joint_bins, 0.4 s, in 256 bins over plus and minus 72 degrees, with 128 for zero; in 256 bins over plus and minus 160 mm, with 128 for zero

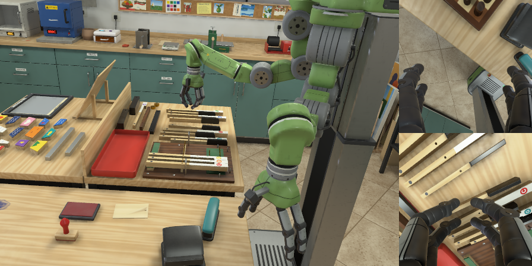R joints 11 -19 77 53 124 144 -38, 480 -270 119, 0 1 -100, -87 49 0, 16, tips 18 -16 146, 18 16 147, -18 16 147, -18 -16 147. L joints 65 -12 86 39 62 -150 124, 264 586 173, 0 0 -100, 60 -80 0, 126, tips 18 74 147, 18 -74 147, -18 -74 147, -18 74 147. Torso joints 746. Base. Camera 431 1143 677, 0 -90 -45, -100 -3 6

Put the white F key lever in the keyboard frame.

153 151 98 131 134 120 177 32 128 128 128 128 128 128 128 128 128 128 128 128 128 128 128 128 128 128 128 255 128 128 128 128 128 128 128 128 128 128 128 128 128 128 128 128
